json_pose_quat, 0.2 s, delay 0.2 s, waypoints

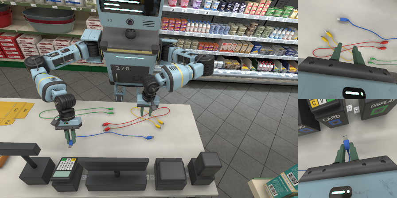R 601 -269 930, 49 8 -87, 4 -100 -7, 15. L 466 107 1007, 1 -3 -100, 3 -100 3, 34. Base. Camera 1047 46 1665, -73 8 -68, 3 100 9
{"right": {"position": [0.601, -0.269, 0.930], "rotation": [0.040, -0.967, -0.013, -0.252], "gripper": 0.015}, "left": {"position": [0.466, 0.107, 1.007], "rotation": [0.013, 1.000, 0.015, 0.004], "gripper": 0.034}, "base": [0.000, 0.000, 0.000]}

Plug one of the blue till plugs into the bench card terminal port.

{"right": {"position": [0.614, -0.294, 0.929], "rotation": [0.001, -0.966, -0.001, -0.259], "gripper": 0.000}, "left": {"position": [0.466, 0.108, 1.007], "rotation": [0.009, 1.000, 0.014, 0.004]}}
